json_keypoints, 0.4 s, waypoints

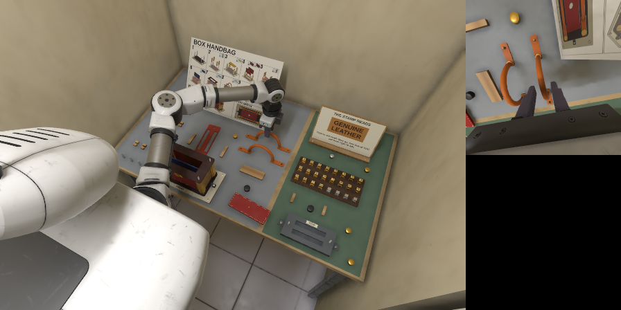R 824 -84 86, 0 0 -100, 100 0 0, 30. Base. Camera 142 -304 1007, 47 27 -84, 44 -89 -4
{"arm": {"points": [824.5, -83.9, 206.0, 799.1, -84.0, 86.1, 849.0, -84.2, 85.9]}, "base": [0.0, 0.0, 0.000]}

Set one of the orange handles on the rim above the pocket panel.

{"arm": {"points": [823.0, -83.9, 196.9, 813.4, -84.2, 76.9, 833.4, -84.2, 77.0]}, "base": [-0.2, 0.1, 0.000]}
